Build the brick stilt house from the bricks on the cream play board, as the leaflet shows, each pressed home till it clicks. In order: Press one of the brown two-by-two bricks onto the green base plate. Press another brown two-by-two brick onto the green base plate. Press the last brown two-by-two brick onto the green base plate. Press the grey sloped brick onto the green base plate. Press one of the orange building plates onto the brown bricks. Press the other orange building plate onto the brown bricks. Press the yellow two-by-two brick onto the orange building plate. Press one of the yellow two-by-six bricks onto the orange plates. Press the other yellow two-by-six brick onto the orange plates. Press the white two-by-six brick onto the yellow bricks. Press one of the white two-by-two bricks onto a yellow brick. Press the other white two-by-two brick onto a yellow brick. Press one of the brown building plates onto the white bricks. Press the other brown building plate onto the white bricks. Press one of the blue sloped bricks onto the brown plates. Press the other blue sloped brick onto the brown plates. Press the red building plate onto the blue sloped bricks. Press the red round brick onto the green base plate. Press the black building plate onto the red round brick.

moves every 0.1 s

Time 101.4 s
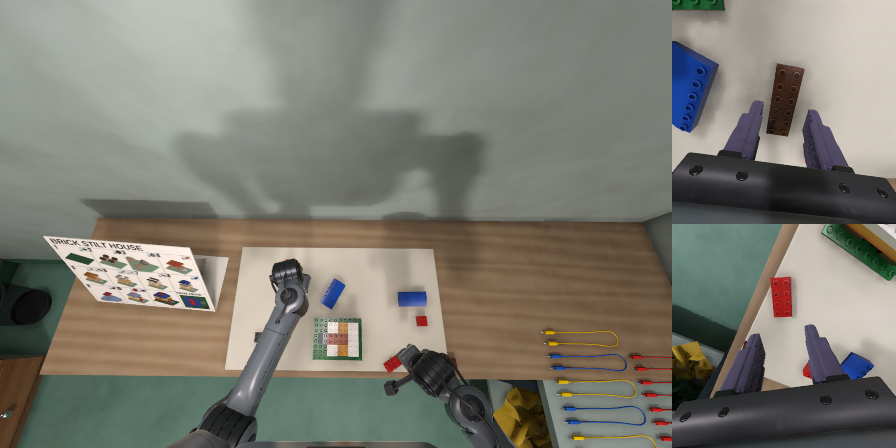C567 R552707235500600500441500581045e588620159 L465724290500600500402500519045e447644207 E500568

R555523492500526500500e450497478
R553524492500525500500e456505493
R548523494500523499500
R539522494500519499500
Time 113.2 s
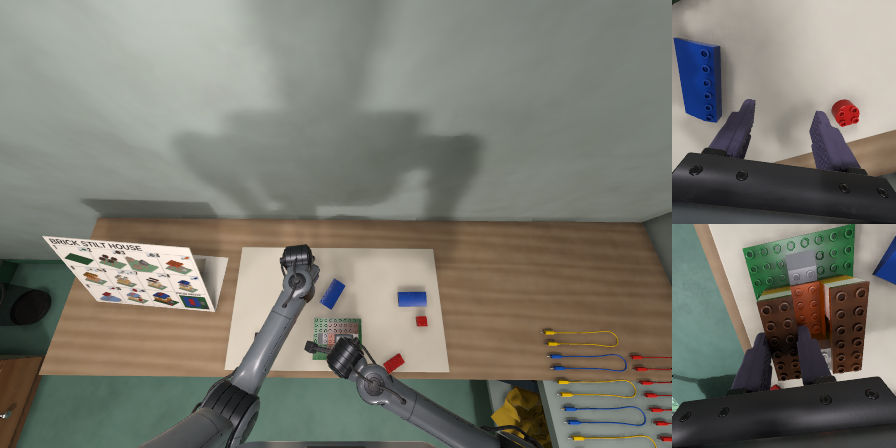C567 R503715241499600500500500600031e581641198 L472720299500600500414500551062e447644217 E500568

hold
hold
hold
hold
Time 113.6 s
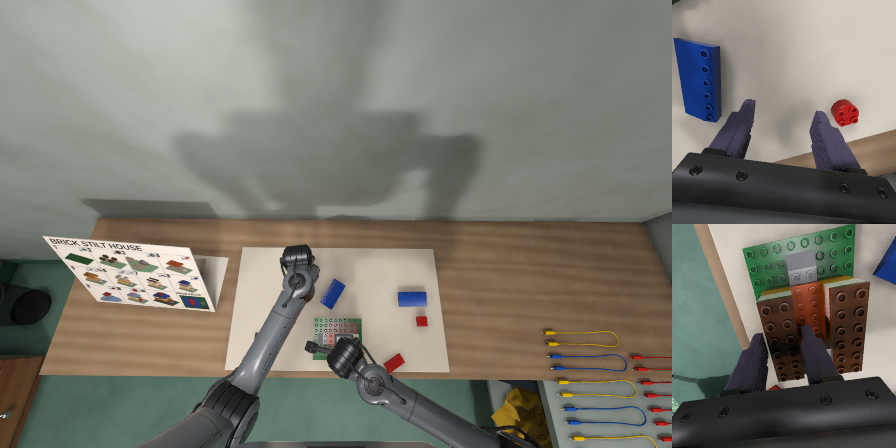C567 R503716241499600500500500600039e581641198 L472720299500600500414500551062e447644217 E500568

hold
hold
R500489500
R501477501500501500500
R509472507500507500500
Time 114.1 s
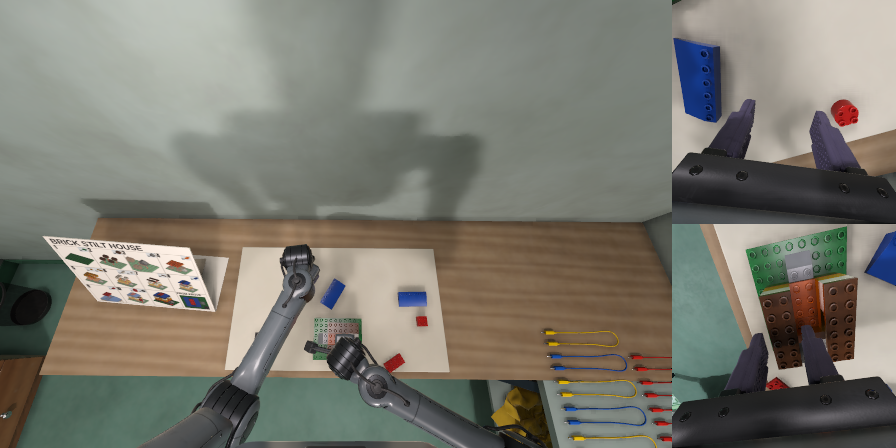C567 R504709242499600500502500600039e582641199 L472720299500600500414500551062e447644217 E500568

R519474513500514500540
R530486521500522500540
R539500527500528500540
R542507529500531500540
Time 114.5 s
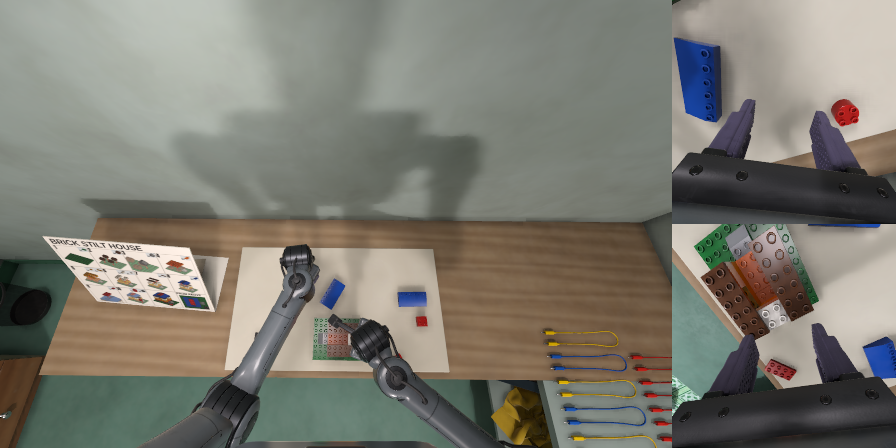C567 R516704250499600500532500595060e584639192 L472720299500600500414500551062e447644217 E500568

R543510530500531499534 L501500499
R543512530500531499500 L508498495
R543514531500531499500 L516497489
R544515530500531499500 L527499482
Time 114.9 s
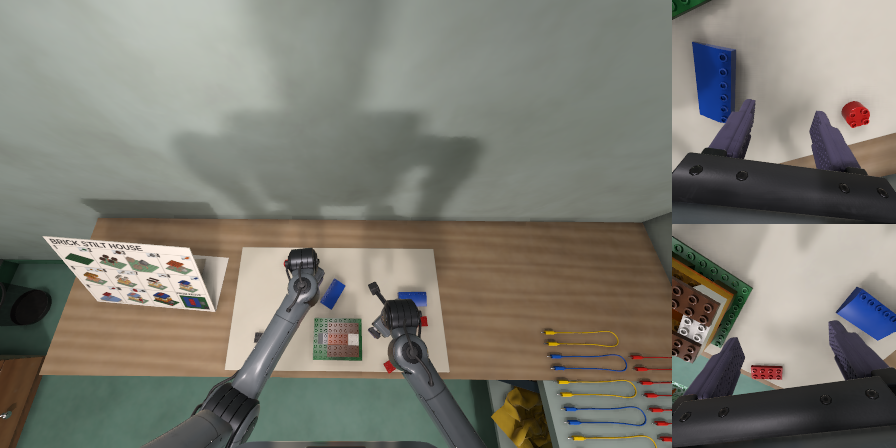C567 R537710265499600499576501565094e572639184 L477719296500600500414500551062e447644216 E500568

R543515530501531499500 L535503477
R543517530501531499500 L537506476
R541518529500530499500e474506522 L533508478
R536518526500527499500e481506525 L523508485
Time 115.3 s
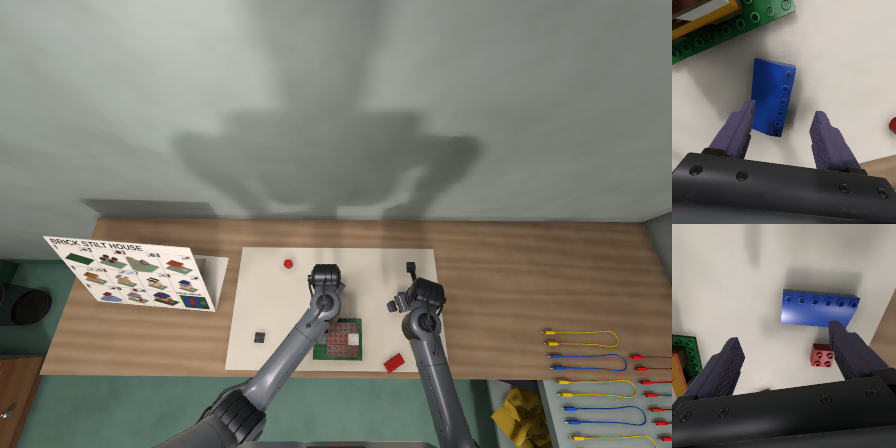C567 R555717278500600500597501524094e557642190 L492722286500600500414500551062e451644213 E500568

R532517522500523499500e485505525 L514508492
R521515515501516500500 L506505496
R511512509501509500500 L502501499500500499500
R504507504500504499500
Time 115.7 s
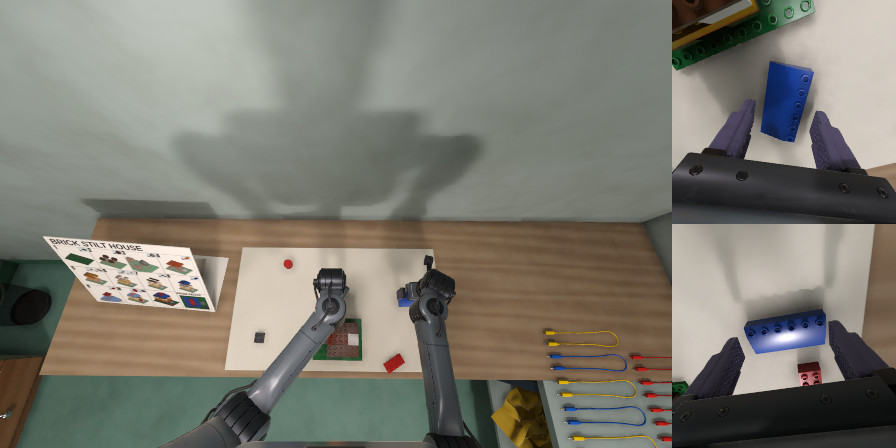C567 R563723284499600500600501503094e551643199 L495724285500600500414500551062e453643212 E500568

hold
hold
R500500500
hold
L500502499
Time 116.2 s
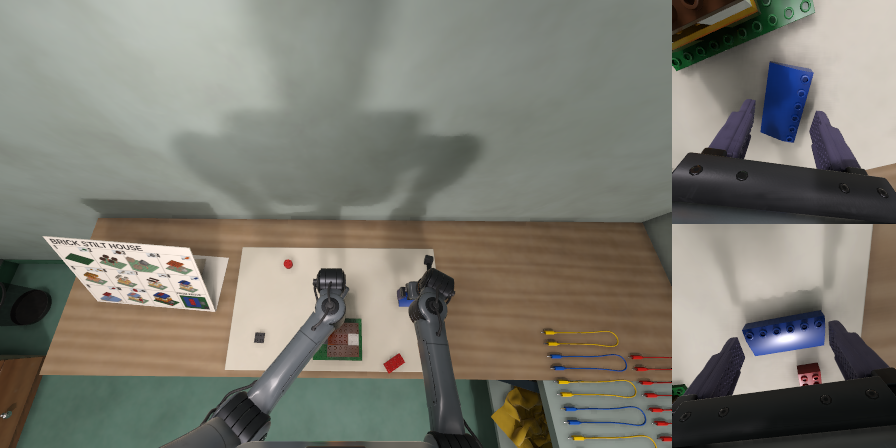C567 R564724284500600500600500503094e552644199 L495724285500600500414500551062e453643212 E500568

L501505499
L501511499
L500515501
L500516501
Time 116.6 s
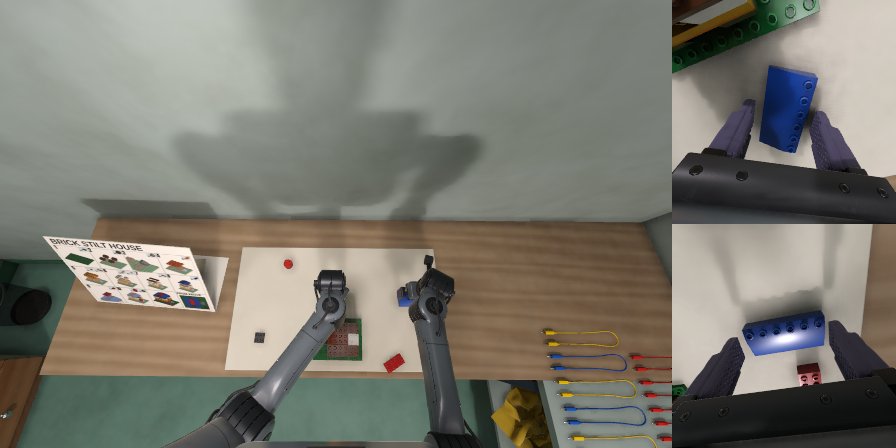C567 R564724284500600500600500503094e552644199 L495729285500600500414500551062e455643212 E500568

L500513500e501500503
L500508500
L499504500
hold
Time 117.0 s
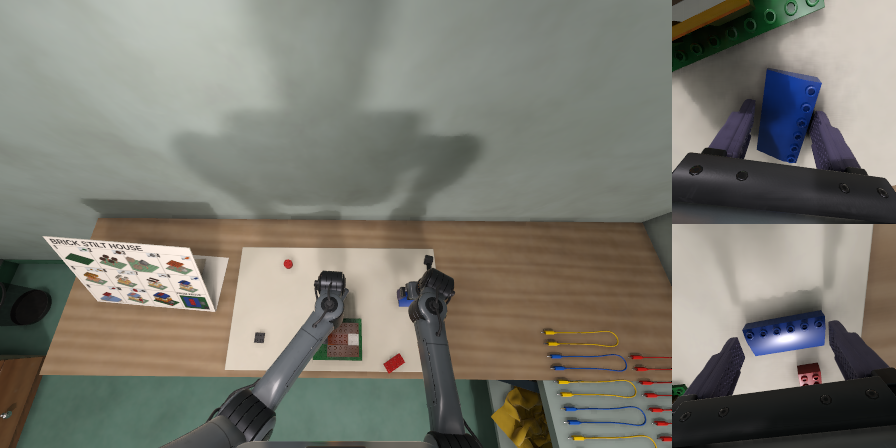C567 R564724284500600500600500503094e552644199 L495732285500600500414500551062e456643213 E500568

hold
L500501500500500500460
L500501500500500500460
L500500500500500500460
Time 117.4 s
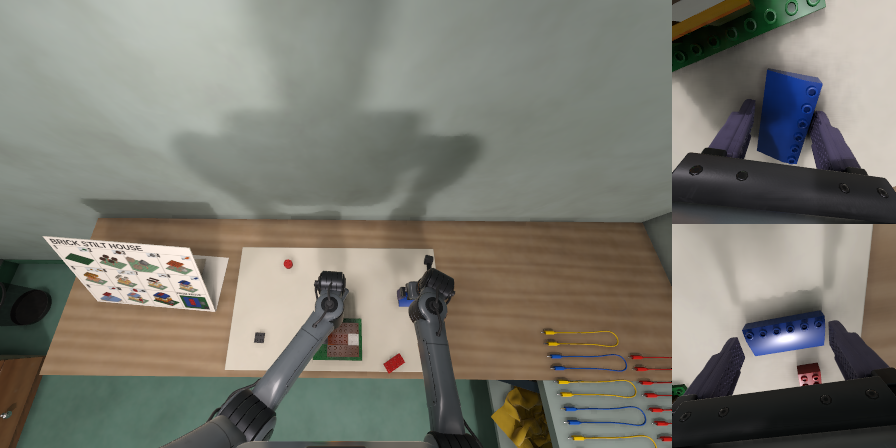C567 R564724284500600500600500503094e552644199 L495732284500600500414500551061e456643213 E500568

L500500500
L500500500500500500460
L500500500500500500490
L500500500500500500490
L500500500500500500490
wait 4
L500489500
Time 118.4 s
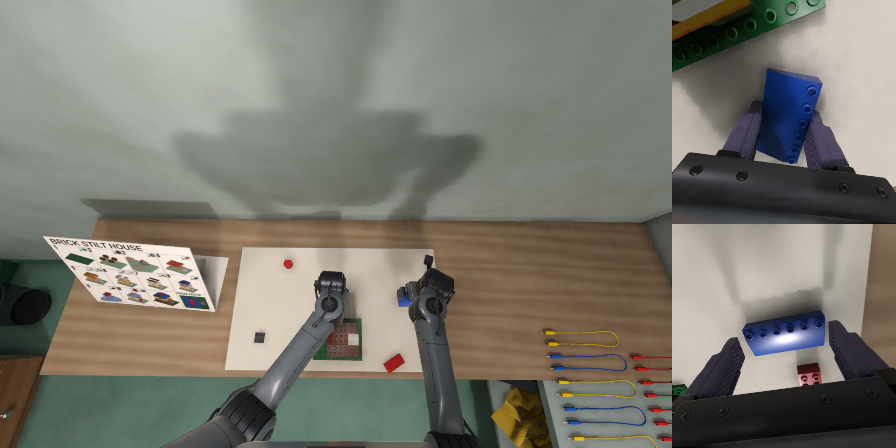C567 R564724284500600500600500503094e552644199 L495732284500600500414500551047e456643213 E500568

L500475500
L499462500500502500500
L500457497500506500500
L501467490499520500500
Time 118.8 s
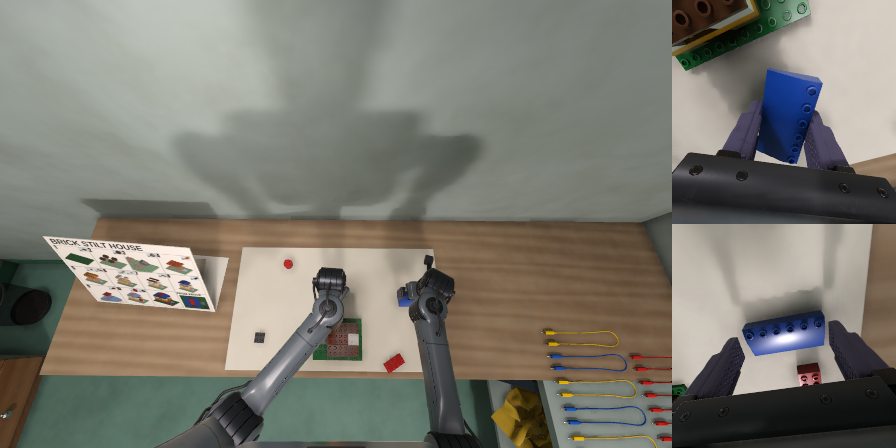C567 R564724284500600500600500503094e552644199 L495717284501600501416500555047e448644212 E500568

L501482483499534500500
L501491480500540500500
L501494480500541500500
L501495481500542500500
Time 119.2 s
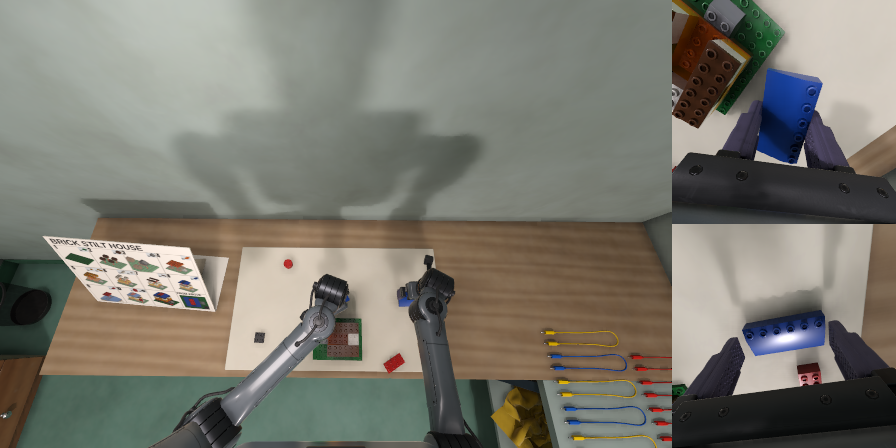C567 R564724284500600500600500503094e552644199 L495712277500600500452500588047e438645208 E500568

L501496481500542500500
L501497480500541500500
L502497480500541500500
L502497480500541500500
